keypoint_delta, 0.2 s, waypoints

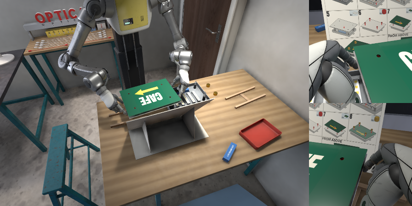R -209 727 684, 53 82 21, 34 2 -94, 59, tips 10 -1 134, 15 103 135, 7 47 78, -10 43 69. L 99 727 806, -53 83 -21, -39 -2 92, 61, tips 10 1 134, 14 -104 136, 7 -47 78, -11 -44 70. Base. Camera 819, -3 71 70, 100 4 0

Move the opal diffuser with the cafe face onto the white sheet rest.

R458498482501501498499501507t500501500i502500500m500500500r500500500 L448498487501500492499499501t500499500i502500500m500500501r500500500 B500500500
